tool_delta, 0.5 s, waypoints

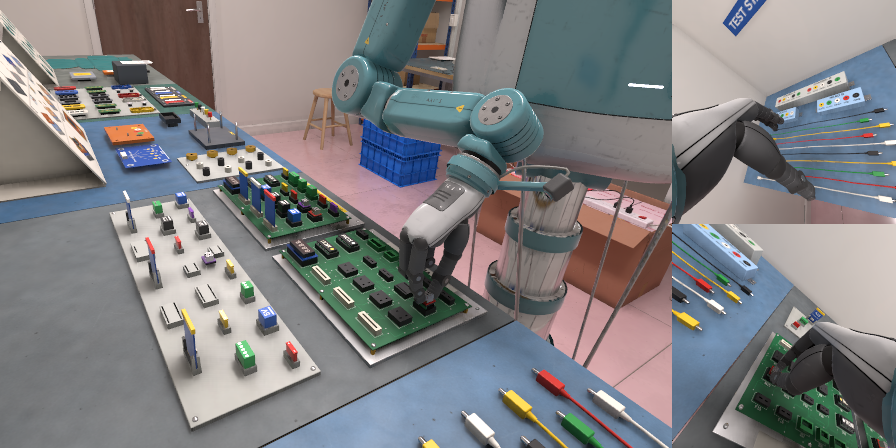R 128 317 435, 0 100 -9, -87 -4 -48, 0, tips 16 36 123, 16 56 125, 7 45 63. L 304 49 205, 0 100 0, 40 0 92, 96, tips 15 12 123, 21 -106 124, 4 -106 125. Base. Camera 356, 3 47 88, 100 -5 0

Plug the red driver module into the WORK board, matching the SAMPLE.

R497498515499501501501t501519493i504480491m500500500 L500500500 B500500500
